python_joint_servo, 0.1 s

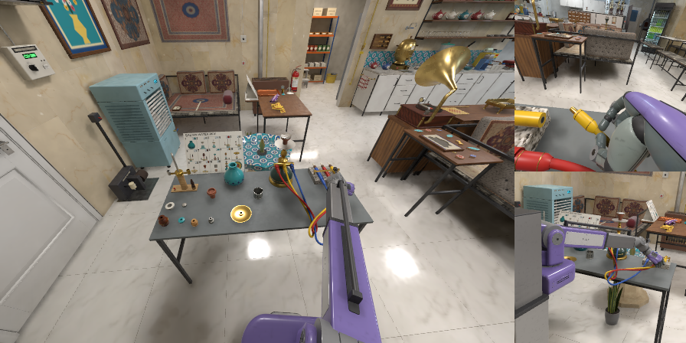R joints 17 78 241 -43 -51 111, 825 -334 60, 51 -7 -86, -14 -99 0, 0, tips 17 38 103, 19 58 106, 7 33 70, -8 29 64, -17 31 57. Torso joints 629. Base. Camera 41 175 858, 76 4 -65, 5 -100 0
arm.servo_j([0.300, 1.369, 0.241, -0.744, -0.887, 1.934])
arm.gripper.move(0.000)
arm.move_thumb(0.017, 0.038, 0.103)
arm.move_index(0.019, 0.058, 0.106)
arm.move_middle(0.007, 0.033, 0.070)
arm.move_ring(-0.008, 0.029, 0.064)
arm.move_little(-0.017, 0.031, 0.057)
torso.move(0.629)
base.move(0.000, 0.000, 0.000)

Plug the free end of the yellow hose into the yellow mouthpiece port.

arm.servo_j([0.299, 1.372, 0.265, -0.701, -0.932, 1.818])
arm.move_thumb(0.021, 0.059, 0.089)
arm.move_index(0.024, 0.037, 0.087)
arm.move_ring(-0.008, 0.029, 0.063)
